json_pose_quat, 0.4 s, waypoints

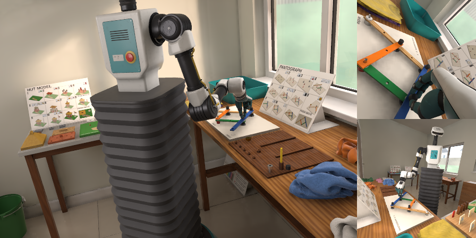R 435 -302 71, 3 -4 -100, 100 5 2, 8, tips 15 35 123, 24 58 125, 6 58 125, -10 42 56, -22 42 50. Base. Camera -1051 -716 634, 83 45 -34, 43 -89 -12
{"arm": {"position": [0.435, -0.302, 0.071], "rotation": [0.024, 0.690, 0.723, -0.006], "gripper": 0.008, "thumb": [0.015, 0.035, 0.123], "index": [0.024, 0.058, 0.125], "middle": [0.006, 0.058, 0.125], "ring": [-0.010, 0.042, 0.056], "little": [-0.022, 0.042, 0.050]}, "base": [0.000, 0.000, 0.000]}

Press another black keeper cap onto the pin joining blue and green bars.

{"arm": {"position": [0.434, -0.302, 0.060], "rotation": [0.024, 0.690, 0.723, -0.005], "gripper": 0.000, "thumb": [0.017, 0.056, 0.116], "index": [0.021, 0.045, 0.120], "middle": [0.005, 0.048, 0.120], "ring": [-0.011, 0.043, 0.056]}, "base": [0.000, 0.000, 0.001]}
